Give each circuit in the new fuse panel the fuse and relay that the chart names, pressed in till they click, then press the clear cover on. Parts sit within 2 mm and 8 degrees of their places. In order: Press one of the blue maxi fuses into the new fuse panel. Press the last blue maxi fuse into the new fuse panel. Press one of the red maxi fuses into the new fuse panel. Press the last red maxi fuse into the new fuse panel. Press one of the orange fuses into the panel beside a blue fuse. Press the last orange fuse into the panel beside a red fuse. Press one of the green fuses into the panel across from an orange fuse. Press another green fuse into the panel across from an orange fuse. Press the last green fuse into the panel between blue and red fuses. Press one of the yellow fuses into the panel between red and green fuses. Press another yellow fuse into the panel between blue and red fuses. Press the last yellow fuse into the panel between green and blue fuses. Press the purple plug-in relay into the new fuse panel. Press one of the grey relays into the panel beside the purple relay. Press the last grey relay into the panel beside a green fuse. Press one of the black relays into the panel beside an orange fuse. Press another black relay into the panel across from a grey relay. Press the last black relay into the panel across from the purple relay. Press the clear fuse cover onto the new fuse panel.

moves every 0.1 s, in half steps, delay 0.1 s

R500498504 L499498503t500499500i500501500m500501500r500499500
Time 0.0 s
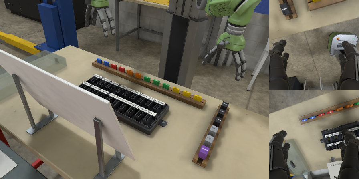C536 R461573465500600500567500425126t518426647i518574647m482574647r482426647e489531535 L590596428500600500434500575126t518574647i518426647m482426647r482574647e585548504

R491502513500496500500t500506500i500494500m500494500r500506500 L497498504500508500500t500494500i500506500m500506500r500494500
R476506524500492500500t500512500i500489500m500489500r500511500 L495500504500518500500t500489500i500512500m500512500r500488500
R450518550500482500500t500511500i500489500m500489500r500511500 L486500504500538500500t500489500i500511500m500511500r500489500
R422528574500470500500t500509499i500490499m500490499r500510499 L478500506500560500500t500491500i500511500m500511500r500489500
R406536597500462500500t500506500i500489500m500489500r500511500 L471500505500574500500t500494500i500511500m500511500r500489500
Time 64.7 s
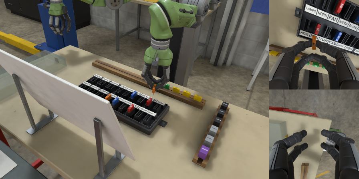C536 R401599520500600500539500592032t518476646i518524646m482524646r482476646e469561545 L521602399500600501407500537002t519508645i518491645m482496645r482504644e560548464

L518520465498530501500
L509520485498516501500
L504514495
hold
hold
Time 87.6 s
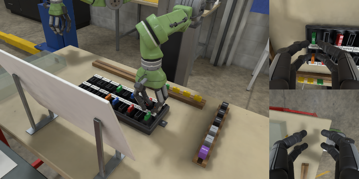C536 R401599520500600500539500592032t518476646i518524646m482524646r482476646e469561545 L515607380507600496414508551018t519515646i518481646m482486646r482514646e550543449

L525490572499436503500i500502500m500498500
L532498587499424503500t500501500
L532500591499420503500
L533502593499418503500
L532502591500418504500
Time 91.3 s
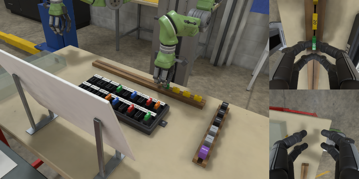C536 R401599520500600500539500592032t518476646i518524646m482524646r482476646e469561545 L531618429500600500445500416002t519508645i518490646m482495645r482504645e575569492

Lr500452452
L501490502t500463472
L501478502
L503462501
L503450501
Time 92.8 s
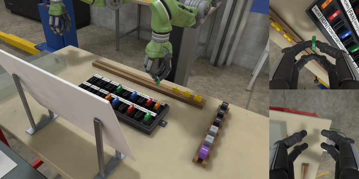C536 R401599520500600500539500592032t518476646i518524646m482524646r482476646e469561545 L521601416500600501402501479002t519508645i518490646m482495645r482504645e565555478

L470498460498566501500
L470500460499566503500
L471504462499566503500
L475510464498560501500
L481518474498546501500
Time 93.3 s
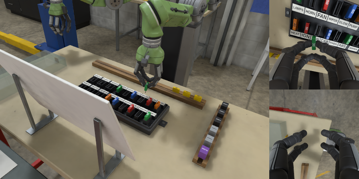C536 R401599520500600500539500592032t518476646i518524646m482524646r482476646e469561545 L512602405501600501407500538002t519508645i518490646m482495645r482504645e558549468

L489522483499530503500
L496520493499514503500
L501514497498504501500
L503508501
L504502502498500501500
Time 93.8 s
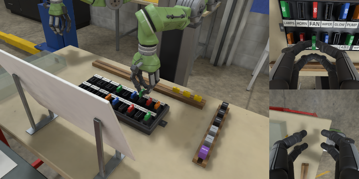C536 R401599520500600500539500592032t518476646i518524646m482524646r482476646e469561545 L510606402501600501416500554002t519508645i518490646m482495645r482504645e555549464

L501500502
hold
hold
L501508502498502497500e498492501
L502516503495504496500
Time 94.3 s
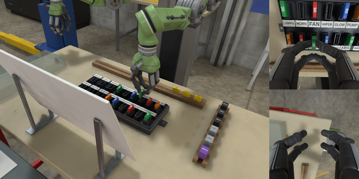C536 R401599520500600500539500592032t518476646i518524646m482524646r482476646e469561545 L510607402500600500416500554002t519508645i518490646m482495645r482504645e555550464

L502518503495504496500t499464472i500551452
L504516502499502498500
L503514501
L503514501
L503510501
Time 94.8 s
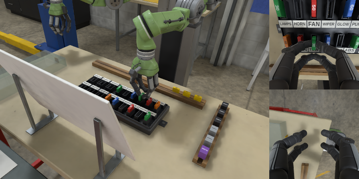C536 R401599520500600500539500592032t518476646i518524646m482524646r482476646e469561545 L510611402503600498417503556002t518508645i518490646m482495645r482504645e555550465

hold
hold
L503506501
L503512501
L504518502
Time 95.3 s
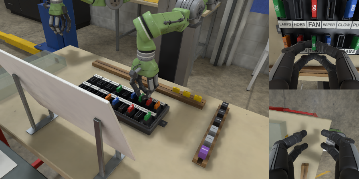C536 R401599520500600500539500592032t518476646i518524646m482524646r482476646e469561545 L510612402502600498417503556002t518507645i518490646m482495645r482504645e555551465

L504524502
L504530502t501465474
L505534504
L505530504t500464472i500551454
hold
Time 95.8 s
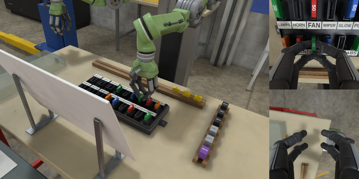C536 R401599520500600500539500592032t518476646i518524646m482524646r482476646e469561545 L510613402502600496417504556001t518507644i518490645m482495645r482504645e555552465

hold
L504518502t500471481i500543469m500540468r500460467
L504508502t500489495i500517493m500516492r500484492
L504504502t500501500i500500501m500500501r500500501
L504502502t500501500i500499500m500499500r500501500
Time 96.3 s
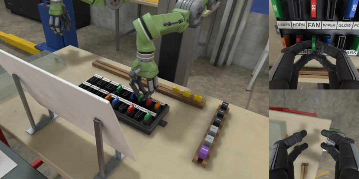C536 R401599520500600500539500592032t518476646i518524646m482524646r482476646e469561545 L510613402502600497417504556003t518508645i518489646m482494645r482505646e555552466

L504500502t500501499m500499499r500501499
L505494504t500502500i500499500m500499499r500501499
L504480502t500503499i500497499m500498499r500502499
L504466502500498500500t500502500
L510458505500490500500t500504501i500497500m500493501r500508501
